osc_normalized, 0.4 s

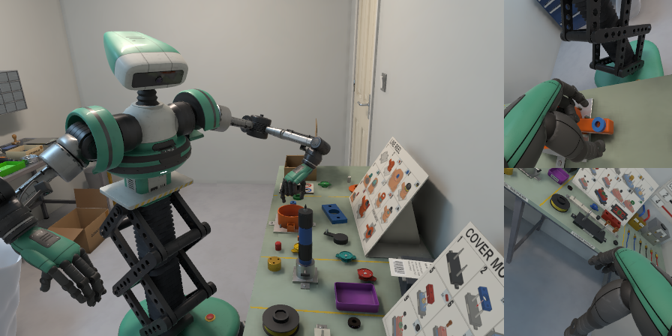R 410 -480 198, 0 0 -100, 88 47 0, 96, tips 15 -12 123, 21 106 124, 4 106 125, -13 107 122, -28 104 102. L 385 354 60, -1 0 -100, 52 85 0, 38, tips 16 -12 125, 15 -87 126, 6 -44 74, -10 -40 66, -22 -39 59. Base. Camera 1037 -684 621, -60 73 -33, 78 62 -5

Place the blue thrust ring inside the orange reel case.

[0.000, 0.000, 0.000, 0.000, 0.000, 0.000, -1.00, 0.000, 0.000, 0.000, 0.000, 0.000, 0.000, 0.000, 0.000, 0.000, 0.000, 0.000, 0.000, 0.000, 0.000, 0.000, 0.000, 0.000, 0.000, 0.000, 0.000, 0.000, 0.30, -0.006, 0.012, 0.002, 0.002, 0.038, 0.000, 0.000, 0.001, 0.008, 0.000, 0.000, 0.006, 0.000, 0.000, 0.000, 0.000, 0.000, 0.000]
